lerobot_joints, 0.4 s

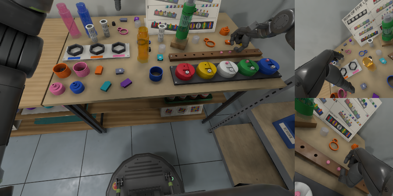R joints 85 65 -67 70 78 -56 4, 634 -500 844, 6 0 -100, 100 0 6, 9, tips 17 30 106, 18 65 108, 7 43 74, -10 40 66, -22 39 59. L joints 104 6 -47 75 44 -111 46, 604 26 1077, 0 0 -100, -100 0 0, 96, tips 15 12 123, 21 -106 124, 4 -106 125, -13 -107 122, -28 -104 102. Torso joints 171. Base. Camera 159 -11 1234, 50 -7 -86, -10 -99 2
{"right_j1.pos": 84.7, "right_j2.pos": 64.9, "right_j3.pos": -66.7, "right_j4.pos": 70.5, "right_j5.pos": 77.6, "right_j6.pos": -55.8, "right_j7.pos": 4.2, "right_grip.pos": 9, "right_thumb_x.pos": 17.2, "right_thumb_y.pos": 30.3, "right_thumb_z.pos": 106.2, "right_index_x.pos": 17.7, "right_index_y.pos": 64.5, "right_index_z.pos": 108.1, "right_middle_x.pos": 6.7, "right_middle_y.pos": 43.2, "right_middle_z.pos": 74.3, "right_ring_x.pos": -9.5, "right_ring_y.pos": 40.2, "right_ring_z.pos": 66.0, "right_little_x.pos": -21.6, "right_little_y.pos": 39.3, "right_little_z.pos": 59.3, "left_j1.pos": 103.6, "left_j2.pos": 5.8, "left_j3.pos": -47.0, "left_j4.pos": 74.6, "left_j5.pos": 43.8, "left_j6.pos": -111.1, "left_j7.pos": 46.3, "left_grip.pos": 100, "left_thumb_x.pos": 15.0, "left_thumb_y.pos": 12.0, "left_thumb_z.pos": 123.1, "left_index_x.pos": 21.1, "left_index_y.pos": -105.6, "left_index_z.pos": 124.2, "left_middle_x.pos": 4.0, "left_middle_y.pos": -106.2, "left_middle_z.pos": 125.3, "left_ring_x.pos": -12.6, "left_ring_y.pos": -106.9, "left_ring_z.pos": 121.5, "left_little_x.pos": -28.2, "left_little_y.pos": -104.4, "left_little_z.pos": 102.2, "t1.pos": 170.8, "forward.pos": 0.0, "left.pos": 0.0, "turn_left.pos": 0.0}

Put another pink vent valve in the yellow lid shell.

{"right_j1.pos": 82.3, "right_j2.pos": 64.9, "right_j3.pos": -66.9, "right_j4.pos": 70.7, "right_j5.pos": 77.3, "right_j6.pos": -53.3, "right_j7.pos": 4.6, "right_grip.pos": 10, "right_thumb_x.pos": 17.1, "right_thumb_y.pos": 30.2, "right_thumb_z.pos": 106.2, "right_index_x.pos": 17.7, "right_index_y.pos": 64.5, "right_index_z.pos": 108.1, "right_middle_x.pos": 6.7, "right_middle_y.pos": 43.2, "right_middle_z.pos": 74.4, "right_ring_x.pos": -9.5, "right_ring_y.pos": 40.2, "right_ring_z.pos": 65.7, "right_little_x.pos": -21.5, "right_little_y.pos": 39.3, "right_little_z.pos": 59.4, "left_j1.pos": 103.6, "left_j2.pos": 5.8, "left_j3.pos": -47.0, "left_j4.pos": 74.6, "left_j5.pos": 43.8, "left_j6.pos": -111.1, "left_j7.pos": 46.3, "left_grip.pos": 100, "left_thumb_x.pos": 15.0, "left_thumb_y.pos": 12.0, "left_thumb_z.pos": 123.1, "left_index_x.pos": 21.1, "left_index_y.pos": -105.6, "left_index_z.pos": 124.2, "left_middle_x.pos": 4.0, "left_middle_y.pos": -106.2, "left_middle_z.pos": 125.3, "left_ring_x.pos": -12.6, "left_ring_y.pos": -106.9, "left_ring_z.pos": 121.5, "left_little_x.pos": -28.2, "left_little_y.pos": -104.4, "left_little_z.pos": 102.2, "t1.pos": 170.8, "forward.pos": 0.0, "left.pos": -0.2, "turn_left.pos": 0.0}
